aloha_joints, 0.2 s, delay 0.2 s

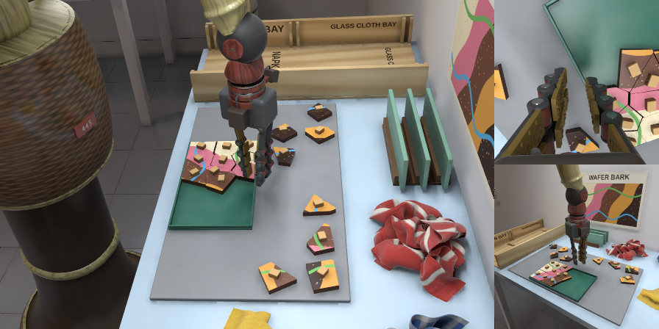R joints -6 32 38 89 0 20 98, 557 58 74, 0 0 -100, -100 4 0, 22. Torso joints 372. Camera 970 -654 768, -40 66 -64, 89 45 -9
[-0.108, 0.563, 0.667, 1.559, -0.003, 0.349, 1.717, 0.16, 0.372]

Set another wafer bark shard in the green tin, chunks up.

[-0.097, 0.737, 0.552, 1.319, 0.002, 0.524, 2.323, 0.16, 0.372]
